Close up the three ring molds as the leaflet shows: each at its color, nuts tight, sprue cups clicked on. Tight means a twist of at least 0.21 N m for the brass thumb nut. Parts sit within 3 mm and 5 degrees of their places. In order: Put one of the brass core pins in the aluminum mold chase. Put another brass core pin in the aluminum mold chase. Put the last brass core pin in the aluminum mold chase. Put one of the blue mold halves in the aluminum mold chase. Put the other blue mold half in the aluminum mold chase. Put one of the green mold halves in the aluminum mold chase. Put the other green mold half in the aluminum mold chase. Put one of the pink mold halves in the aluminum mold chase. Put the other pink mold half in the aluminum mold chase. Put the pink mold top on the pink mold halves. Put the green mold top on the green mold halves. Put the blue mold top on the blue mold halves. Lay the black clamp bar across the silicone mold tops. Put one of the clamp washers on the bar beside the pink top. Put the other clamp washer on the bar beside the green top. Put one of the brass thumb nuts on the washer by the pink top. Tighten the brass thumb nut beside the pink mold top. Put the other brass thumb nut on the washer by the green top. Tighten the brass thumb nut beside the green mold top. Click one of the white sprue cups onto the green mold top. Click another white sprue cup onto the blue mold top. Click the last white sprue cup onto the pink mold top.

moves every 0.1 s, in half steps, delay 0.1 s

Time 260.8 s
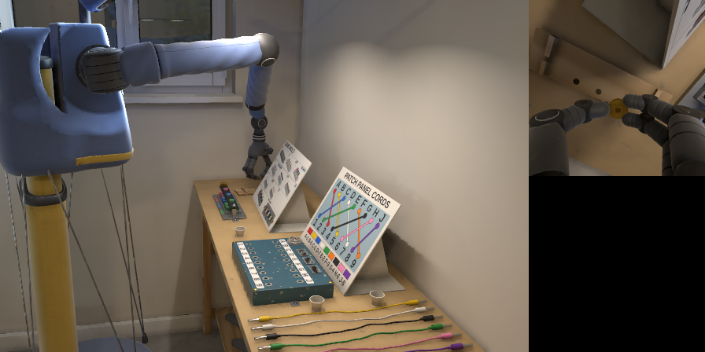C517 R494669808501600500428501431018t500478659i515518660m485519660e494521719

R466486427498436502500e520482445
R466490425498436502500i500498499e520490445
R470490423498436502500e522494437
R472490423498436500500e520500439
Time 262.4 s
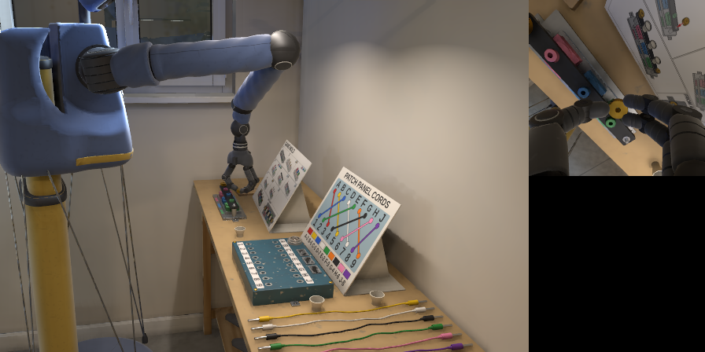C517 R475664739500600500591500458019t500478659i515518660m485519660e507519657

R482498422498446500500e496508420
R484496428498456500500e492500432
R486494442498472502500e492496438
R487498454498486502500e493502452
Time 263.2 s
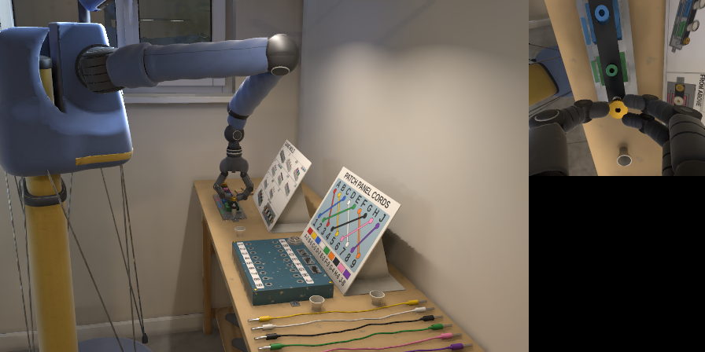C517 R470666718500600501600500498019t500478659i515518660m485519660e505522634

R498502502
hold
R496498500
hold
hold
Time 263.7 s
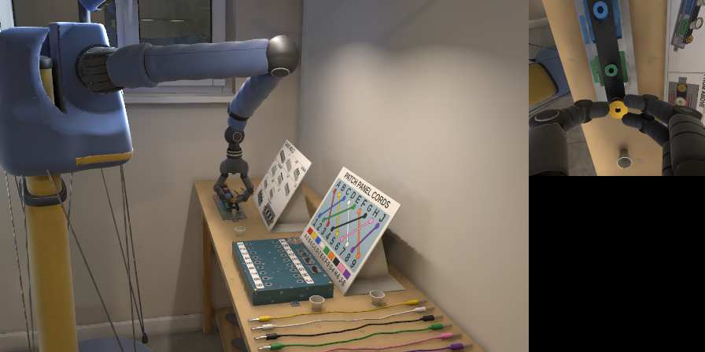C517 R470667718500600500600500498019t500478659i515518660m485519660e505523634

hold
hold
hold
R498496502
hold
R498498502
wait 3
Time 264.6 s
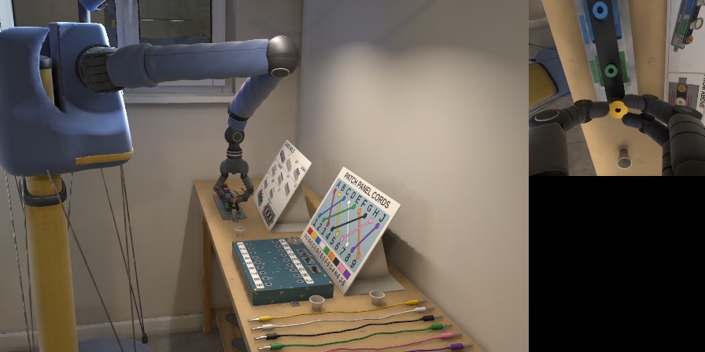C517 R470667718500600500600500498019t500478659i515518660m485519660e506523634

R494500502
R494504504
R494504504
Ri500498500m500497499
R496500500t500504498i500499500
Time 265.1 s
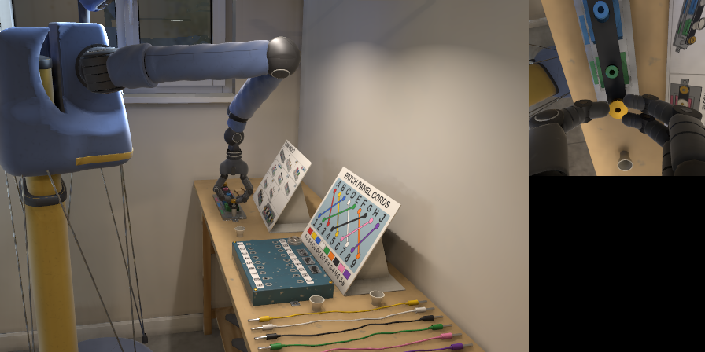C517 R470668718500600500600500498019t500478659i515518660m485519660e506524635

R498502500
R498504500t500503498
R498504500
R496502502
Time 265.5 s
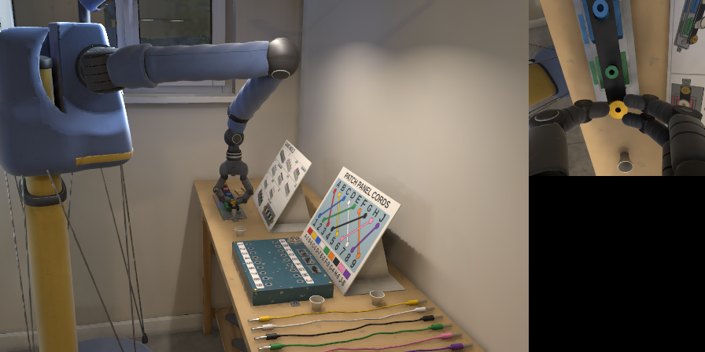C517 R470669718500600500600500498019t500478659i515519660m485519661e506525635

R496502502
Rt500504498i500497499m500496498
R498496502t500505498i500496499m500495498
hold
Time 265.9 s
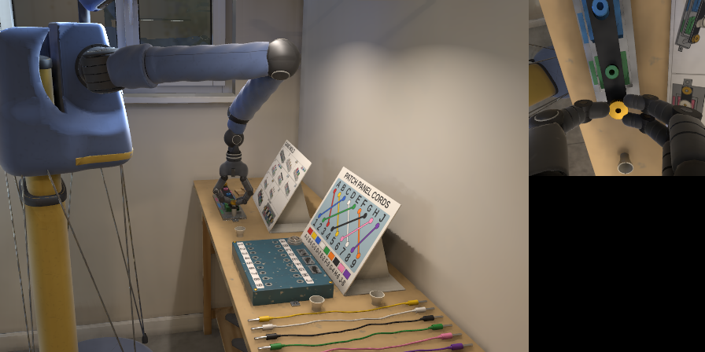C517 R470670718500600500600500498019t500478658i515519660m485519660e506525635

hold
hold
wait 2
R496498502500524500500t500503499i500498499m500497499
R496498502498550500500t500501500i500499500m500499500
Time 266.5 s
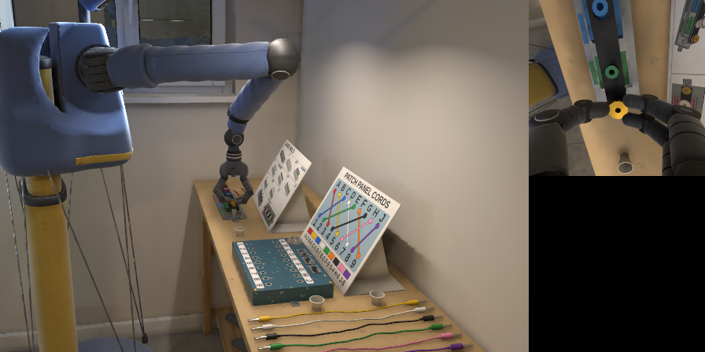C517 R470669718500600500600500496018t500478658i515518660m485519660e506525635

R498498502498574500500t500499500i500501500m500500499
R498498502500588498500i500500499m500500499e500510488
R498498502500594498500i500499500m500499500
R496498502500594498500t500501500i500499500m500499500
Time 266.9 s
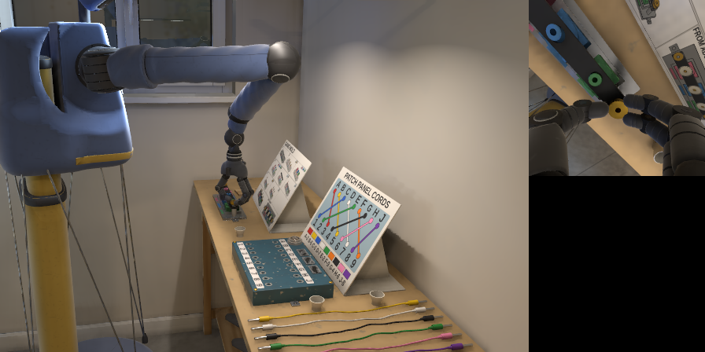C517 R470669718500600500582500442021t500476658i515519660m485520660e506527634

R496498500500596500500e498516484
R496498500500596500500
R496498500500594498500m500498499
R496498502500594498500t500501499e498518490
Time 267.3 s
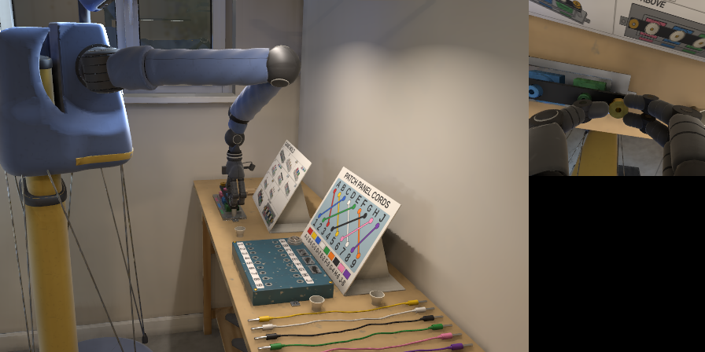C517 R470669719500600500523500403021t500477658i515519661m485520661e506530632

R496498502500596498500
R496498502500596500500i500498499e500514488
R496498502500594500500m500498500
R496498502500594498500t500502499
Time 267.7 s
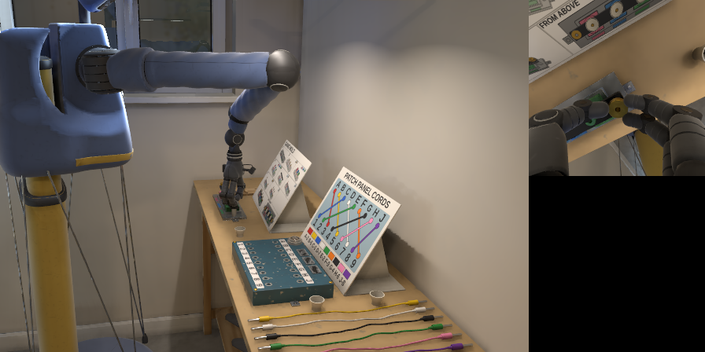C517 R471669718500600500462500408020t500477658i515519661m485519660e506533630

R496498502500596498500
R496498502500594500500t500502500i500497499e498510490
R496498502500594500500
R496498502500596498500
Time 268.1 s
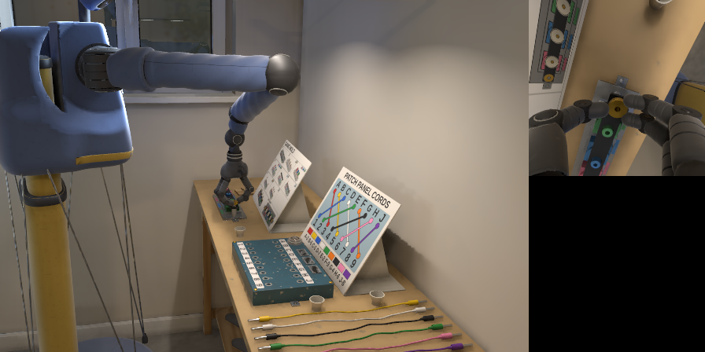C517 R471669718500600500407500463019t500477658i515519660m485518660e505536629

R496498502500596498500e500514490
R496498502500596500500m500501500
R494498502500596500500
R494498502500594500500
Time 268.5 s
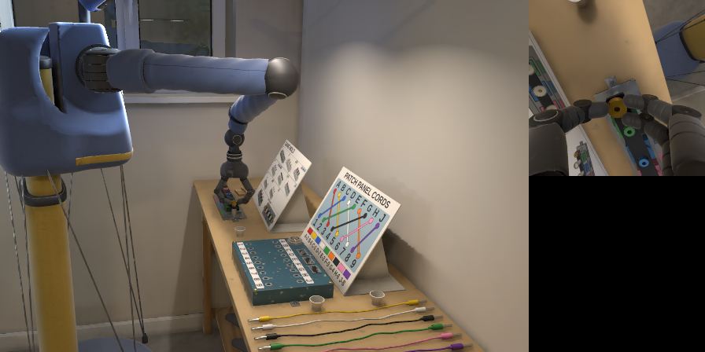C517 R471669718500600501406500534019t500477658i515518660m485518660e505539627

R496498502498594500500t500503499e500504498
R496498502498594500500
R494498504500596498500
R494498502500596498500t500504499e498516488
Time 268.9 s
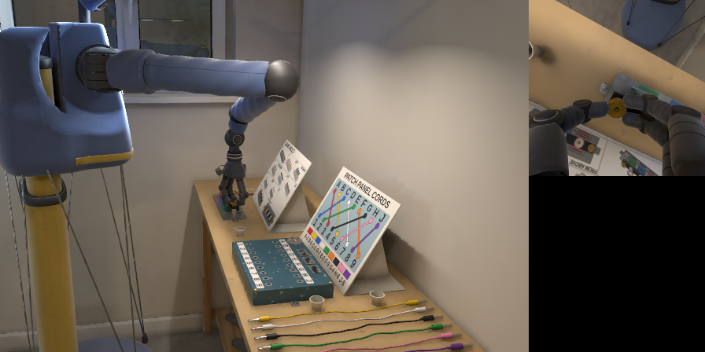C517 R471670718500600500443500582020t500476658i515518660m485519660e505541627

R496498502500596500500
R496498504500596500500i500499500e498510490
R494498504500594500500
R496498504500594498500t500504498e498512492
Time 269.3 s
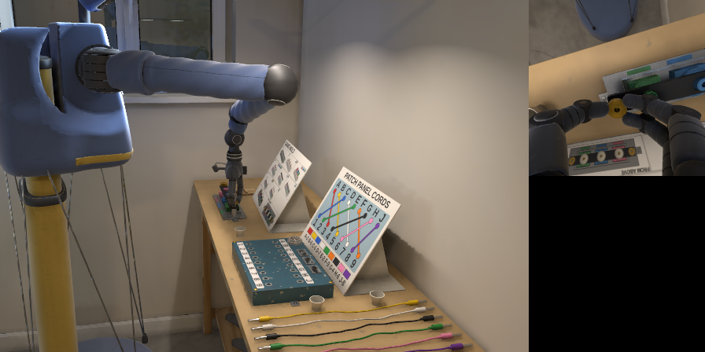C517 R470669718500600500520500598020t500477659i515518660m485519660e504543625

R496500504500592498500
R496498504500576498500t500504498e498508496
R496498504500556500500t500499499i500505500m500505500
R498498504500530500500t500498499i500506499m500506500
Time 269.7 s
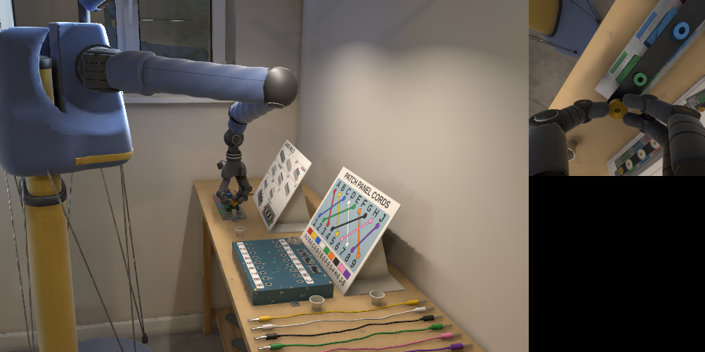C517 R470669718500600500574500568019t500478658i515518661m485520660e504545625

R498498504500502500500t500497499i500507499m500506500
R498498502500474500500t500497500i500503500m500503500
R498498500500448500500t500497500m500499500e500492494
R498496500500426500500
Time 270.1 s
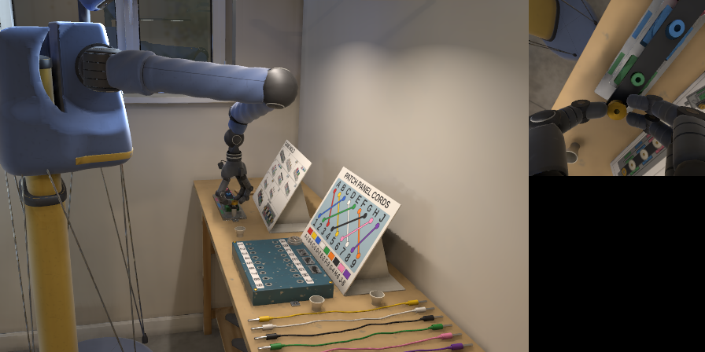C517 R470670718499600500570500571028t500474657i515524660m485526660e504546625

R498496500500412500500t500500501i500501500m500499500
R498498500500406500500e500490496
R498498500500406500500
R498496502500406500500
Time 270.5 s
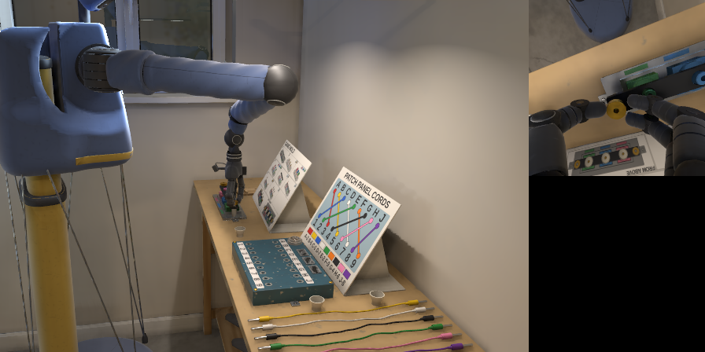C517 R470670718500600500511500599029t500473658i515524660m485524660e504543625

R498498502500406500500e500490500
R498498502500406500500
R498496502500406500500
R498496502500406500500t500501500
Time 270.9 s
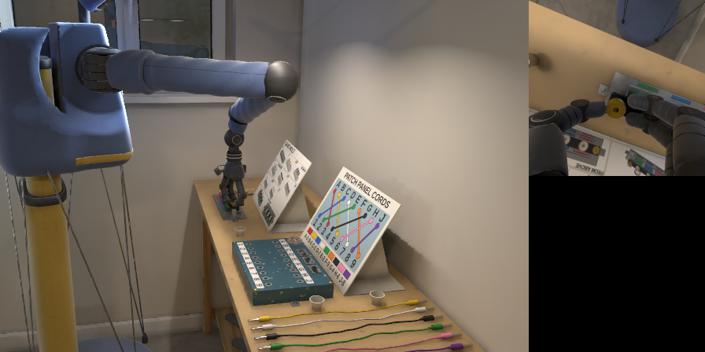C517 R470670718500600500444500583029t500473658i515525660m485524660e505541626

R498498500500406500500
R496498500500408500500
R496498502500406500500
R498498502500404500500t500501500e504474510
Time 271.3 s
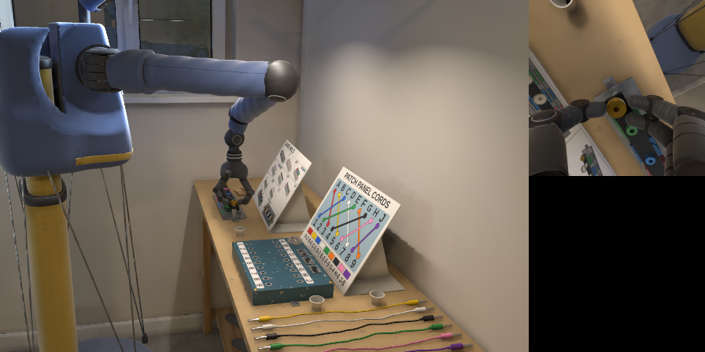C517 R470670718500600500404500527029t500473659i515525660m485524660e505541626

R498496502500406500500
R498496502500406500500
R496500500500404500500e500492502
R498498500500404500500
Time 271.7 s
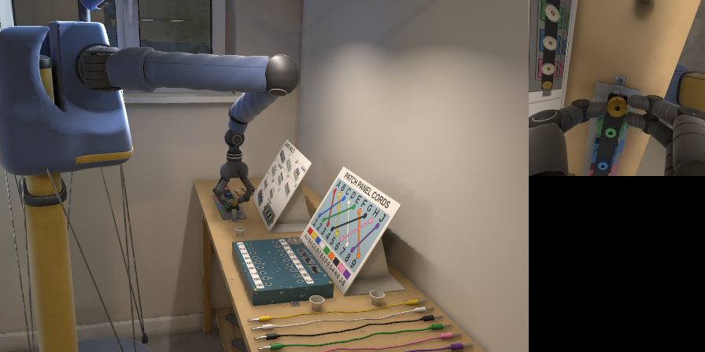C517 R470670718500600500410500457028t500474658i515525660m485524660e505537629

R496496502500402500500
R496496502500402500500e500490502
R496498500500402500500
R498496502500402500500e500486502
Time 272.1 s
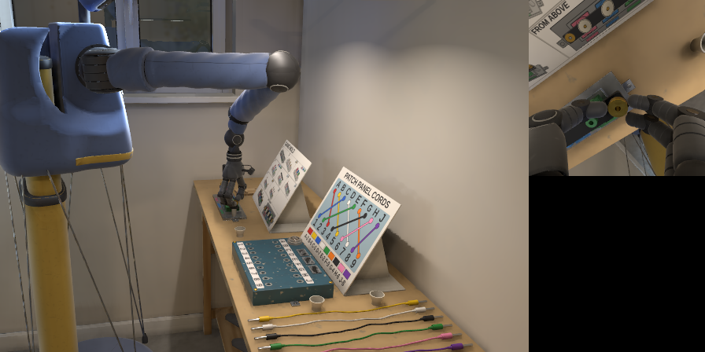C517 R470670719500600500461500408028t500474658i515525660m485524660e506534631

R498496500500402500500
R496498500500402500500e500484500
R496498500500402500500
R498496502500402500500
